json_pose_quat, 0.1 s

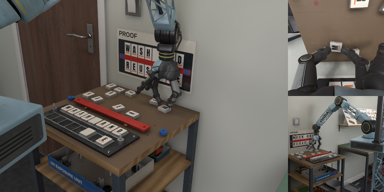R 808 -164 46, 0 -1 -100, 37 93 -1, 29, tips 0 -27 176, 30 124 157, 0 25 178, -30 125 157. Base. Camera -215 -483 524, 85 34 -40, 38 -92 2
{"arm": {"position": [0.808, -0.164, 0.046], "rotation": [0.000, -0.186, -0.982, 0.004], "gripper": 0.029, "thumb": [0.000, -0.027, 0.176], "index": [0.030, 0.124, 0.157], "middle": [0.000, 0.025, 0.178], "ring": [-0.030, 0.125, 0.157]}, "base": [0.000, 0.000, 0.000]}

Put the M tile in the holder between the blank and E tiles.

{"arm": {"position": [0.809, -0.164, 0.045], "rotation": [0.000, -0.195, -0.981, 0.004], "gripper": 0.032, "thumb": [0.000, -0.029, 0.176], "middle": [0.000, 0.027, 0.178], "ring": [-0.030, 0.125, 0.156]}}
